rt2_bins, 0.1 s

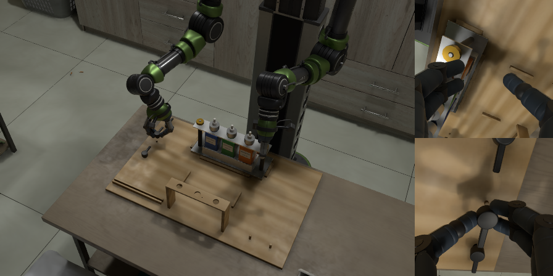R 475 -274 60, 4 -9 -99, 29 -95 10, 12, tips 0 -14 143, 12 15 145, -12 16 146. L 478 140 205, -13 -4 -99, 94 32 -14, 43, tips 0 31 146, 12 -30 147, -12 -30 147. Base. Camera 1437 426 1298, -61 -31 -73, -47 88 1

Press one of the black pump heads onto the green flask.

0 124 136 146 128 122 123 254 128 130 127 128 126 127 128 126 127 128 128 128 128 128 128 168 128 128 128 128 128 128 128 128 128 128 128 128
